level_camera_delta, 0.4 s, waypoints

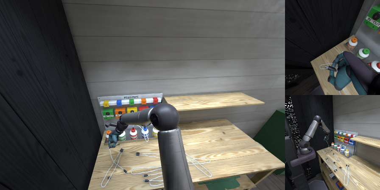R -215 633 408, -9 78 -62, -65 42 63, 2, tips 18 34 106, 19 57 108, 6 45 62, -10 43 56, -22 42 51. Base. Camera 929, 0 47 88, 100 0 0

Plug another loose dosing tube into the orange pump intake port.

R495451516492540494498t502519489i503482488m500500501r500500500l501498501 B500500500
